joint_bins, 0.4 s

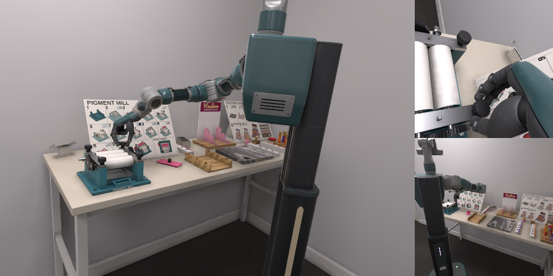R joints 56 57 -72 106 43 -55 48, 565 -188 917, 1 2 -100, 99 15 2, 21, tips 15 28 125, 24 64 126, 7 64 126, -10 40 66, -21 39 59. Torso joints 755. Base. Camera 128 768 1213, 9 -97 -24, -99 -12 9

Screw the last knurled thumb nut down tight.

128 123 127 132 109 107 166 5 131 153 116 126 114 122 127 115 121 128 129 124 129 128 125 128 128 128 128
